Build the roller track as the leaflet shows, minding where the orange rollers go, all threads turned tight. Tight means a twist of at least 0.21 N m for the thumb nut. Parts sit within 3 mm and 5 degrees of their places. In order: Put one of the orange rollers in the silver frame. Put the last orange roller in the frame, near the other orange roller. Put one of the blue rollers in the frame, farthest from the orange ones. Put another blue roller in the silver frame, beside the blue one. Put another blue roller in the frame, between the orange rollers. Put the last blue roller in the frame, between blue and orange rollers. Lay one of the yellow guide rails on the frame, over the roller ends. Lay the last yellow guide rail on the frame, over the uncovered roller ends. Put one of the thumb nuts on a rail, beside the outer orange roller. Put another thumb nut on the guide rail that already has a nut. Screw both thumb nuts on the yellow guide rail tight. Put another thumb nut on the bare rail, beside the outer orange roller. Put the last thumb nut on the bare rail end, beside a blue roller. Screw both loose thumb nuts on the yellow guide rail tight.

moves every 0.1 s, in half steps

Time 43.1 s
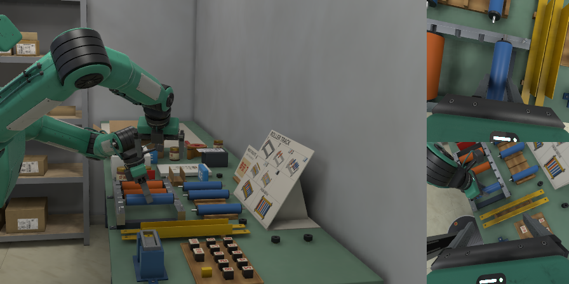C511 R464587623500585552600501498110e435513510 L451635666533594507522500402037e390604742

L498504499
hold
hold
L497510500
L497524500
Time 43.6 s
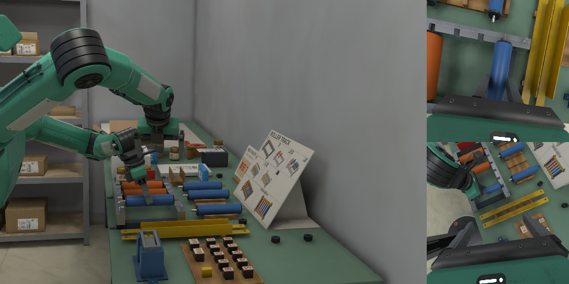C511 R464587623500585552600501498110e435513510 L451636666533594507521500402037e390605742

L497530500
L499528502500500500510
L498516499500500500507
L498506499
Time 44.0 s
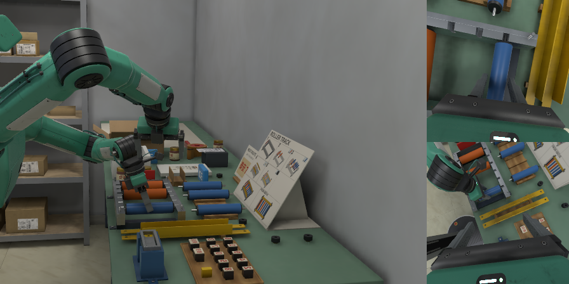C511 R464587623500585552600501498110e435514510 L451642666533594507522500402045e388608742

hold
hold
L497498500
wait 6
L498500499
hold
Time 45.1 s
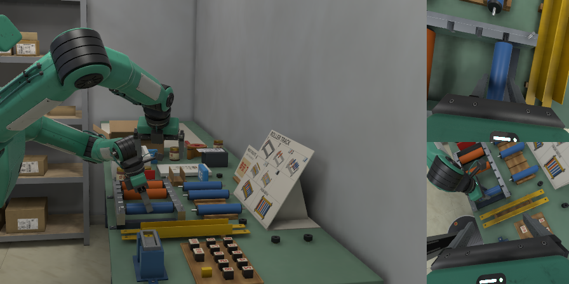C511 R464587623500585552600501498110e435514510 L451642666533594507522500402044e388608742

hold
L499498502
hold
R498498496498500499500
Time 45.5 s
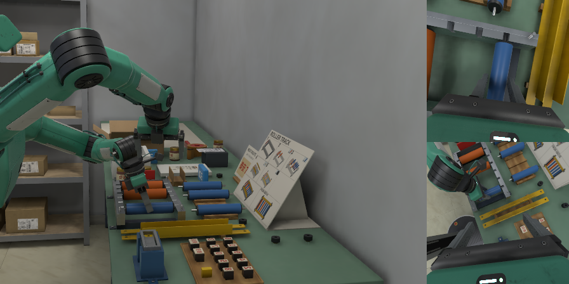C511 R464587623500585552600501498110e435514510 L451642666533594507522500402044e388608742

R501494490498502499500
R504490480496504499500
R508486470494508498500
R511482459493510496500
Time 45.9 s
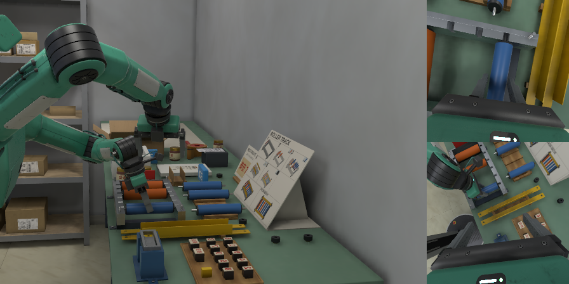C511 R466586619504587549600499494110e432512508 L451642666533594507522500402044e388608742

R513478448493514496500
R515472439490516497500
R516468429490520497500
R515464421488522495500
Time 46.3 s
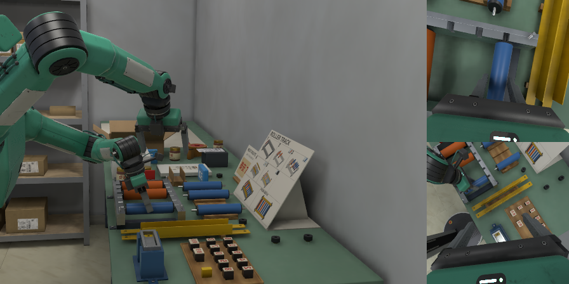C511 R470580605512590543598496482110e425507502 L451642666533594507522500402044e388608742

R513460411488524495500
R508456404488528495500
R505456399490530497500
R500454395490532497500
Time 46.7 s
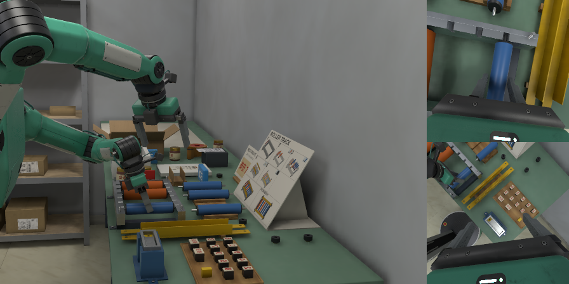C511 R472571585522592533593491463110e412503492 L451642666533594507522500402044e388608742

R496454391491534498500
R489454390491536498500
R482458389494536498500
R476460393496536499500
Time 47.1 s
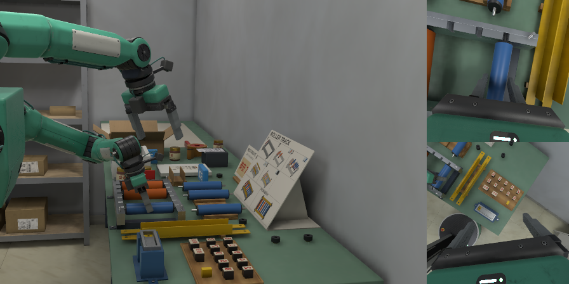C511 R469563563530593522580488442110e396503480 L451642666533594507521500402044e388608742

R471466396497536500500
R465470399499536502500
R463476405502536501500
R459482412502534501500e436532458
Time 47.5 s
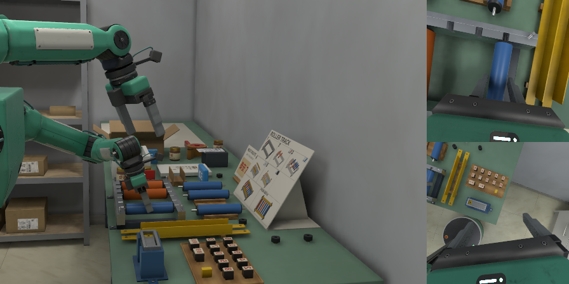C511 R463557542534593515563489423110e381509468 L451642666533594507521500402044e388608742

R457488421503532503500
R458492430503530503500
R458498438503528503500
R460500445505526504500
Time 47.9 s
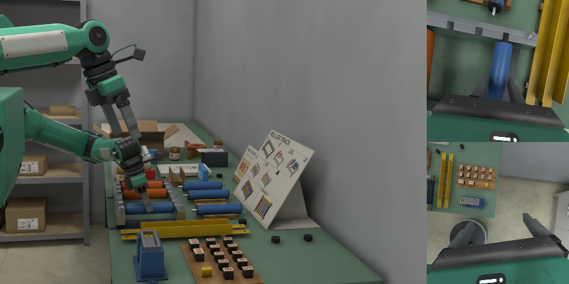C511 R455556528535593510546492412110e370519460 L451642666533594507521500402044e388608742

R462502455505524504500e474548472
R464506462505522504500e481548476
R469508468503520503500e486546480
R472506474503516503500e490542484
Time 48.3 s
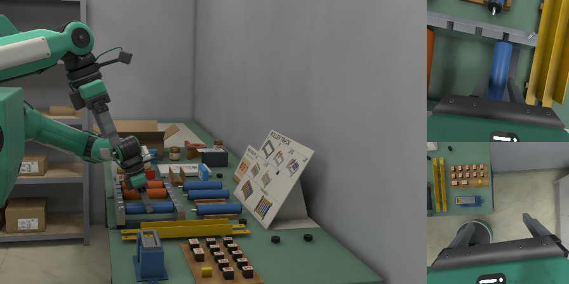C511 R448558520535593509532497405110e365530454 L451642666533594507521500402044e388608742

R474506481503514503500e493536486
R477506483503512503500e499534489
R479506487502510501500e501532490
R484506491502508501500e501524493
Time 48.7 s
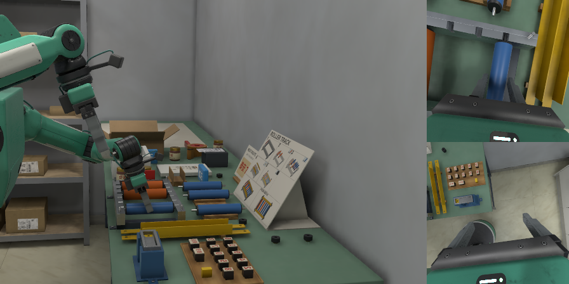C511 R444559517534594508525499403110e363538451 L451642666533594507521500402044e388608742

R487504494502508501500e504518495
R488502495500506503500e505514497
R491502498e505512497
R493500499500502500500e504508498
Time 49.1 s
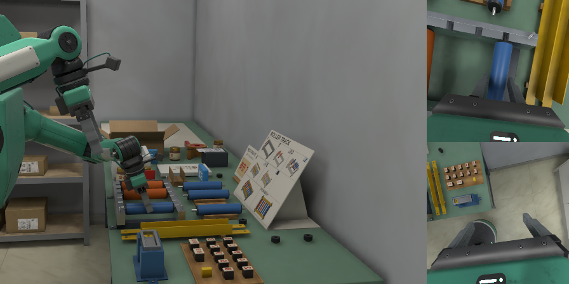C511 R443560516533594507521500402110e364542450 L452642666533594507522500402044e388608742

Re501502498
hold
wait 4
R496498502 L497498500
R495496503
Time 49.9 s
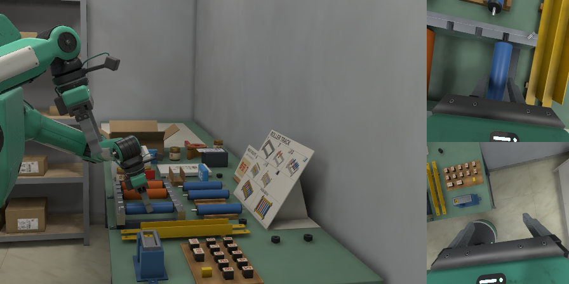C511 R443560516534594507521500402110e364542450 L451642666533594507522500402044e388608742

hold
hold
hold
R501502514500496500500 L499486502
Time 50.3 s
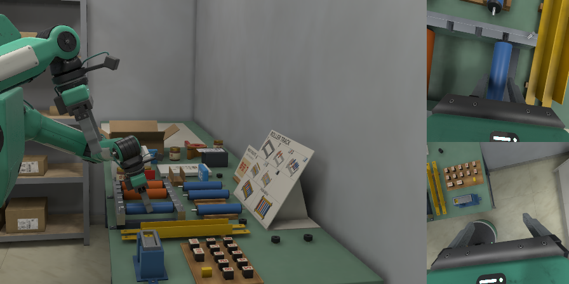C511 R443560516534594507521500402110e364542450 L451642666533594507522500402044e388608742

R505506534501488498500 L499470502
R512514560500478497500 L500442503
R516520585501470496500 L503424508500500500504
R519524603502464494500 L520422533
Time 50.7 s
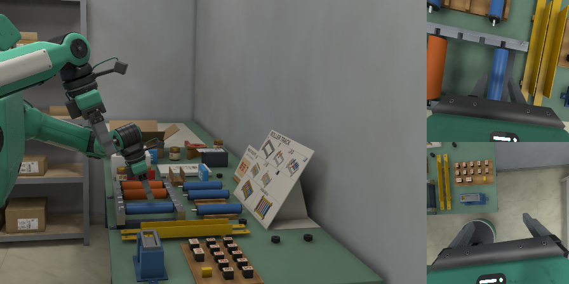C511 R446564530534593513537500407110e370537452 L452630667533594507521500402048e391603742

R520524612502460494500 L537436561
R522524616502460494500 L552462581
R523526617505460494500 L559484588
R523526615507460495500 L564498592
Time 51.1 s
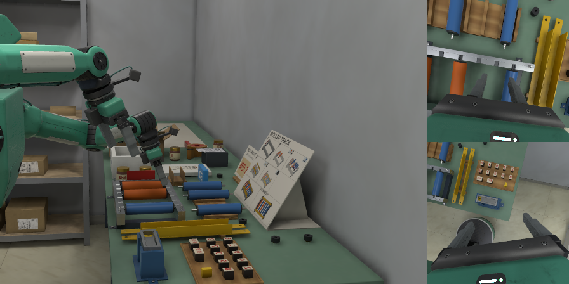C511 R451569553532592524561500421110e379519461 L464623683533594507522500402048e388597747

R523526612507458495500 L563498593
R522524613507458495500 L561498592
R520524612507460495500 L561498592
R520526612507460495500 L562498590
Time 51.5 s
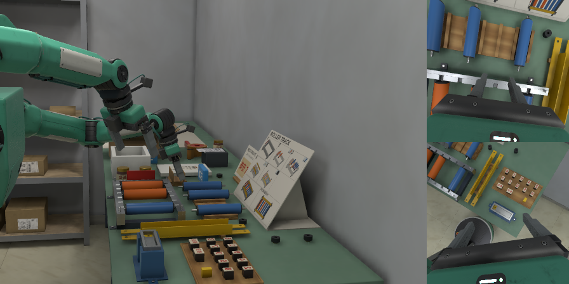C511 R455575576525590535581500442110e395508475 L477624702532594507521500402048e385594750

R520526612507460495500 L561496589
R520526612507458495500e595498574 L561496589501498498500
R520524612508458497500e596510572 L561498589
R520524609508460497500e595520576 L561502586
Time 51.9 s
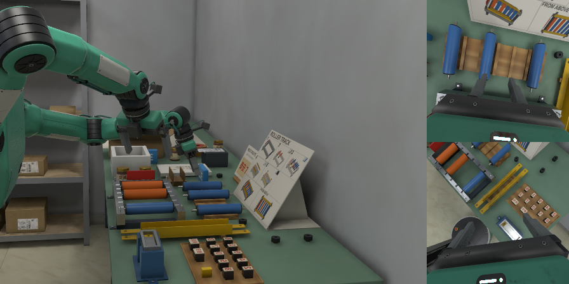C511 R460581599515588545595500468110e413506490 L491624721533594507522500403048e387592750

R520524609507460498500 L557506581
R518524602507462498500 L543530561
R516522595507466498500 L527550539
R511514570506474500500 L510552516
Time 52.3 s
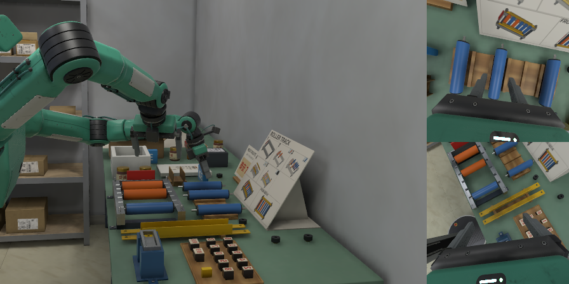C511 R464586619503586551600500493110e430511505 L499631733533594508522500403048e390592747

R506508545504484498500 L502536504
R501502517503492500500 L498516496
hold
R500498497
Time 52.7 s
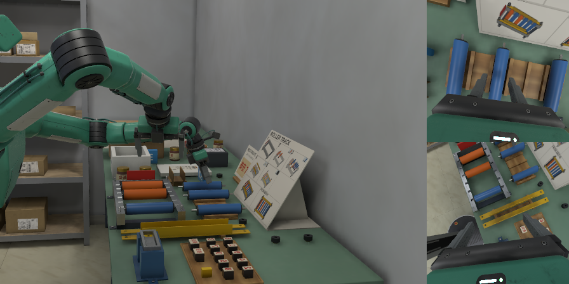C511 R465587623500585552600501499110e435514510 L499635733533594508522500403048e390594747

hold
hold
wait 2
R498498496
hold
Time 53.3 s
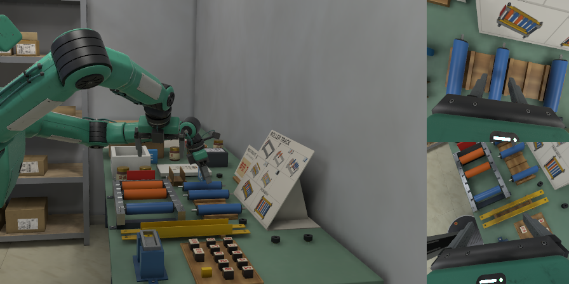C511 R465587623500585552600501499110e435514510 L499635733533594508522500403048e390594747

hold
hold
L498512496
L500530494
L501546493500502500500
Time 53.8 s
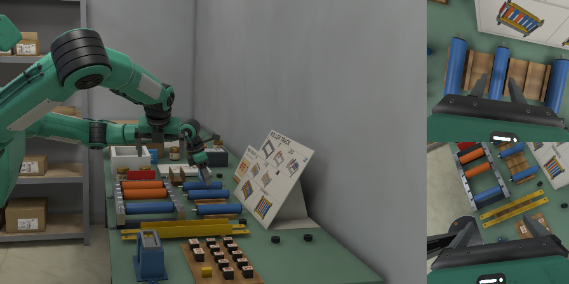C511 R465587623500585552600501499110e435514510 L499638733533594508522500403048e390595746

L502552494
L500548497
L498536499
L498520499
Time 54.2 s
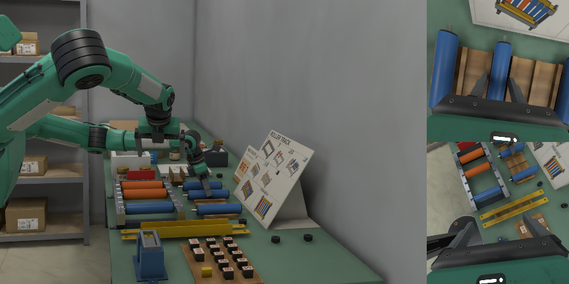C511 R465587623500585552600501499110e435514510 L500647732533594507521500402048e389599745

hold
hold
L497496500500500500460
L497496500500500500460
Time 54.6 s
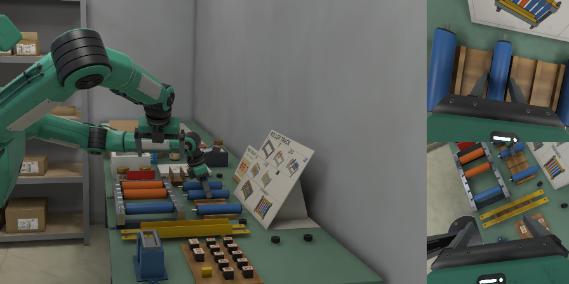C511 R465587623500585552600501499110e435514510 L500649732533594507521500402043e389599745

L498498499500500500460
L497498497500500500490
L497498497500500500490
L498498499500500500490
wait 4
L498484499
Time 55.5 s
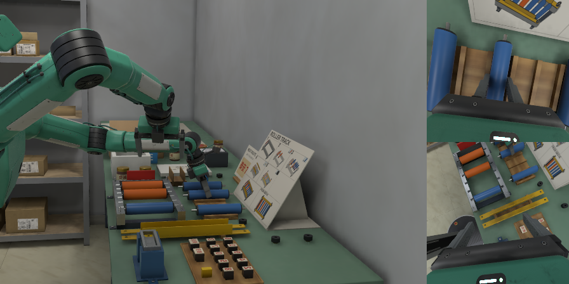C511 R465587623500585552600501499110e435514510 L500649732533594507521500402037e389599745

L498468499
L498436499
L495412496
L486396485
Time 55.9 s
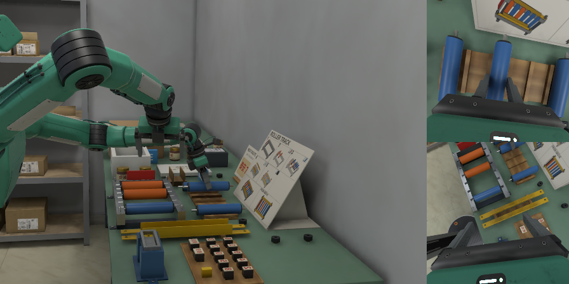C511 R465587623500585552600501499110e435514510 L500641732533594507521500402037e390595746

L472400471
L451426450
L432456431
L423480421
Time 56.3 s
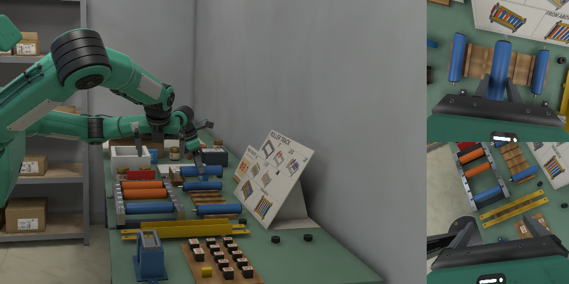C511 R465587623500585552600501499110e435514510 L491623723533594508521500402037e386591750

L420492418
L418500417
L420500415
L420502415
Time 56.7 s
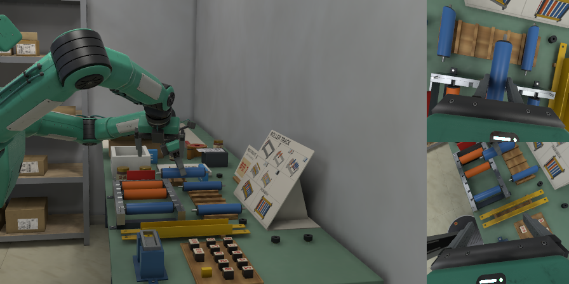C511 R465587623500585552600501499110e435514510 L475622706533594508521500402037e381593753

L418500417
L418500417
L421502417e505510494
L429512423e508514491
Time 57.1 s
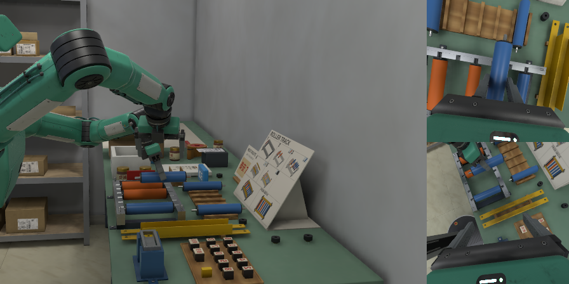C511 R465587623500585552600501499110e435514510 L458622690533594507522500402037e380595753

L440522435e509516489
L457542455
L474558475
L488552490
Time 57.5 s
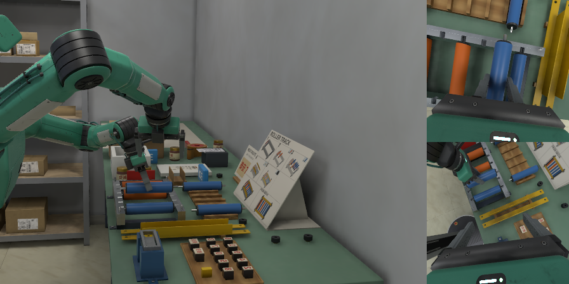C511 R465587623500585552600501499110e435514510 L449630680533594507521500402037e380599751

L494538495
L497516497
L498504499
hold
L498498499
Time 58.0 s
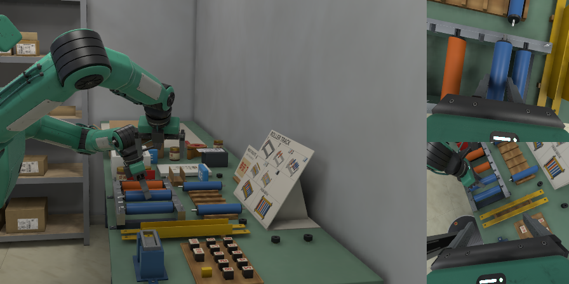C511 R465587623500585552600501499110e435514510 L449636680533594507521500402037e378602751

hold
L497506497
L497514497
L497520497
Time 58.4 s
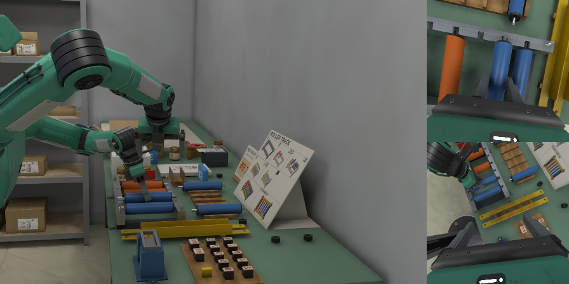C511 R465587623500585552600501499110e435514510 L448638680533594507521500402037e378602751

L498522499
L498520499
L498516499500500500510
L498508499500500500507
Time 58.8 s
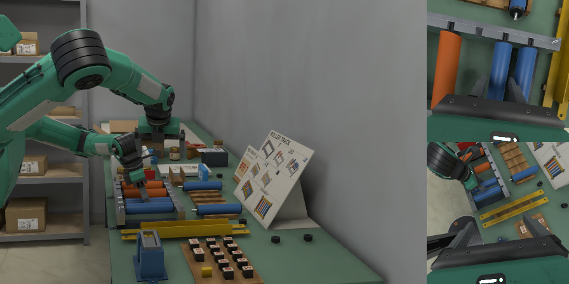C511 R465587623500585552600501499110e435514510 L448642679533594507521500402046e377604751

hold
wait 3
R498498496
R501496493498502499500
R503492484497504497500
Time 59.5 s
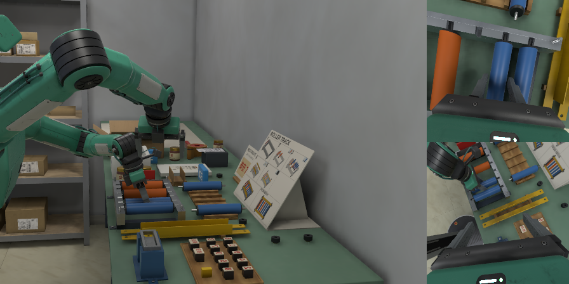C511 R465587623501586552600500498110e434514510 L448642679533594507521500402044e377604751

R505488475497506497500
R509484465494508498500
R512480452491512498500
R514474444490514497500
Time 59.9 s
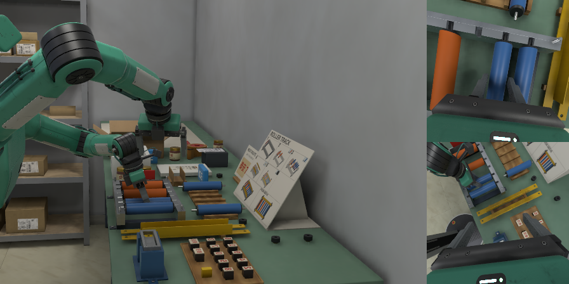C511 R467584616505588548600498492110e430511506 L448642679533594507521500402044e377604751

R515470434490518497500
R515466424490522497500
R513462414488524495500
R510460408488526495500
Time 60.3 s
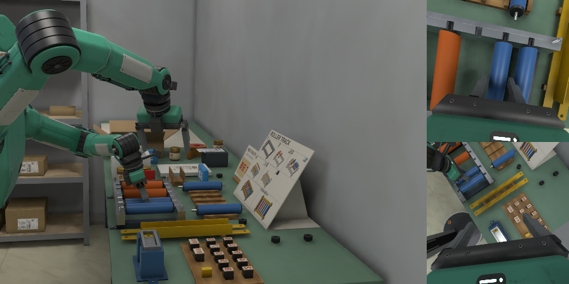C511 R471578601514591540597495478110e421506498 L448642679533594507521500402044e377604751

R507456403488528495500
R503454398490530497500
R497454392490532497500
R492456390493534496500
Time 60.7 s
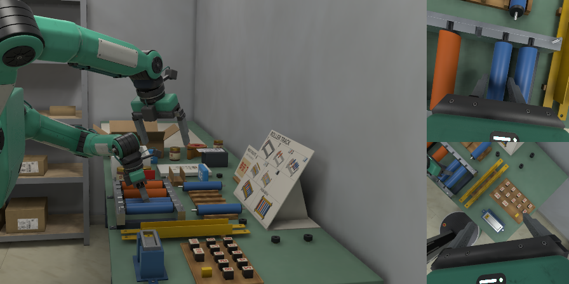C511 R472569580524592530590490458110e407503487 L448642679533594507521500402044e377604751

R484456389494536498500
R479458390496538499500
R473462393496538499500e424508453
R468468396497536500500e426514455
